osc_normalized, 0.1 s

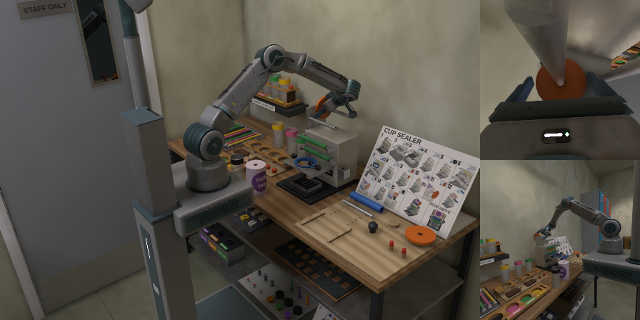R 712 70 1065, 21 78 -59, -94 -1 -35, 110. Base. Camera -618 -1255 1785, 49 75 -46, 82 -57 -7

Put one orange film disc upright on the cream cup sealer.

[0.000, 0.000, 0.000, 0.000, 0.000, 0.000, -0.99, 0.000, 0.000, 0.000]
